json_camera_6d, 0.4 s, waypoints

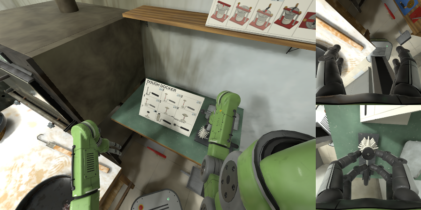R 319 141 749, 0 64 76, 39 -70 59, 30, tips 19 -23 147, 18 23 147, -18 10 143, -18 -10 143. L -283 267 669, 0 64 76, 97 -18 16, 126, tips 18 74 147, 18 -74 147, -18 -74 147, -18 74 147. Base. Camera 813, 0 -64 -77
{"right": {"position": [0.319, 0.141, 0.749], "rotation": [-0.920, -0.299, 0.254, 0.392, -0.704, 0.592], "gripper": 0.030, "thumb": [0.019, -0.023, 0.147], "index": [0.018, 0.023, 0.147], "middle": [-0.018, 0.010, 0.143], "ring": [-0.018, -0.010, 0.143]}, "left": {"position": [-0.283, 0.267, 0.669], "rotation": [-0.241, -0.742, 0.626, 0.971, -0.184, 0.155], "gripper": 0.126, "thumb": [0.018, 0.074, 0.147], "index": [0.018, -0.074, 0.147], "middle": [-0.018, -0.074, 0.147], "ring": [-0.018, 0.074, 0.147]}, "base": [0.000, 0.000, 0.000]}

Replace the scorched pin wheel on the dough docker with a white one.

{"right": {"position": [0.319, 0.129, 0.759], "rotation": [-0.867, 0.382, -0.321, -0.499, -0.661, 0.561], "gripper": 0.037, "thumb": [0.019, -0.026, 0.147], "index": [0.018, 0.027, 0.147], "middle": [-0.018, 0.025, 0.146], "ring": [-0.018, -0.026, 0.146]}, "left": {"position": [-0.282, 0.267, 0.668], "rotation": [-0.241, -0.743, 0.625, 0.971, -0.184, 0.155], "gripper": 0.126, "thumb": [0.018, 0.074, 0.147], "index": [0.018, -0.074, 0.147], "middle": [-0.018, -0.074, 0.147], "ring": [-0.018, 0.074, 0.147]}, "base": [0.000, 0.000, 0.001]}
